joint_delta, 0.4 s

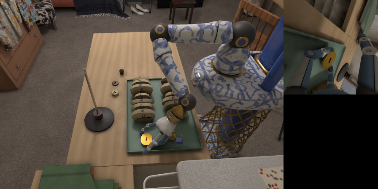R joints 18 91 59 126 20 -69 -44, 462 295 24, 62 35 -71, 78 -18 59, 93, tips 0 -10 146, 71 41 147, -62 36 148. Torso joints 590. Base. Camera 524 681 803, -4 -66 -75, -100 7 0

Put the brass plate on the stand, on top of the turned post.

R500500500499500500500481t500500501i500500500m512494499 B500500500
